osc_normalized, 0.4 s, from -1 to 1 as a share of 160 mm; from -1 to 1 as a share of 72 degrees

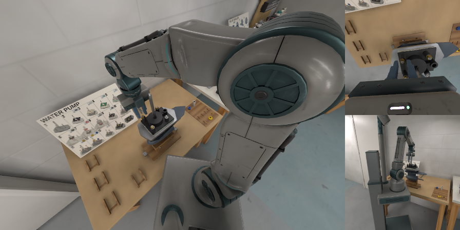R 271 342 324, -7 -7 -99, 74 -67 0, 22. Base. Head 9 55. Camera -5 161 739, 57 9 -82, 15 -99 0

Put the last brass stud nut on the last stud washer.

[0.360, -0.153, 0.155, 0.001, -0.004, -0.003, 0.59, 0.000, 0.000, 0.000, 0.000, 0.000]
